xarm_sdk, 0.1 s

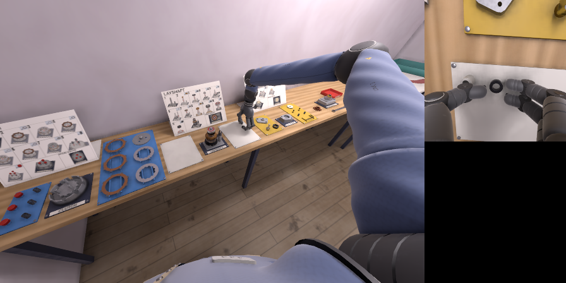R 904 -381 821, 2 2 -100, -96 -28 -3, 32, tips 0 -26 156, 15 28 160, -15 28 160. Camera 133 -19 1479, 70 -12 -71, -17 -99 0
arm.set_servo_cartesian([904.3, -380.7, 821.3, -178.5, 0.5, -73.9])
arm.set_gripper_position(176)
arm.move_thumb(0.0, -26.4, 155.7)
arm.move_index(15.2, 27.8, 160.1)
arm.move_middle(-15.2, 27.7, 160.1)

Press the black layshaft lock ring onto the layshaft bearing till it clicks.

arm.set_servo_cartesian([902.5, -382.3, 805.7, -181.4, 0.3, -73.9])
arm.set_gripper_position(168)
arm.move_thumb(0.0, -24.4, 159.7)
arm.move_index(15.2, 23.7, 160.1)
arm.move_middle(-15.2, 23.7, 160.1)
